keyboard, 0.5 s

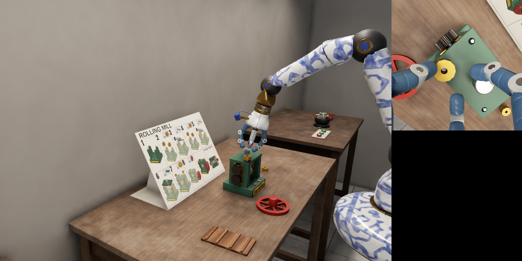R 207 409 1157, -26 96 7, 24 0 97, 40, tips 0 -33 147, 22 13 146, -22 13 146. Base. Camera 1402, 0 28 96, 100 -1 0

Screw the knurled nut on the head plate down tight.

> a4 f2 s12 k1 l14 x16 thumb 0 5 -2 index -9 -6 -4 middle 10 -6 -4
